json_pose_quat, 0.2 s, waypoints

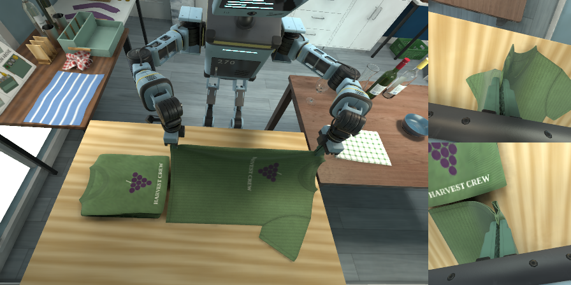R 633 -267 184, 6 1 -100, -100 0 -6, 3. L 628 350 184, 5 -1 -100, 100 -1 5, 4. Base. Camera 1042 -156 890, -52 6 -85, -2 100 9
{"right": {"position": [0.633, -0.267, 0.184], "rotation": [0.025, -0.707, 0.707, -0.016], "gripper": 0.003}, "left": {"position": [0.628, 0.350, 0.184], "rotation": [0.022, 0.710, 0.704, 0.015], "gripper": 0.004}, "base": [0.000, 0.000, 0.000]}

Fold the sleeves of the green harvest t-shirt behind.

{"right": {"position": [0.623, -0.267, 0.207], "rotation": [0.035, -0.707, 0.706, -0.030], "gripper": 0.001}, "left": {"position": [0.617, 0.351, 0.207], "rotation": [0.034, 0.709, 0.704, 0.025], "gripper": 0.001}}
